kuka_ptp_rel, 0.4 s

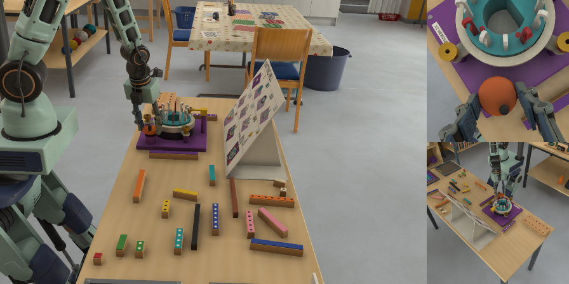R joints -12 21 27 139 -2 9 -33, 304 263 82, 9 26 -96, 95 -32 0, 54. Torso joints 356. Base. Camera 497 -1003 686, 2 89 -46, 100 0 4

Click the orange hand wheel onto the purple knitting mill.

PTP_REL {A1 1.66, A2 -1.66, A3 1.69, A4 0.20, A5 0.83, A6 1.43, A7 -0.62}
GRIP(44.4)
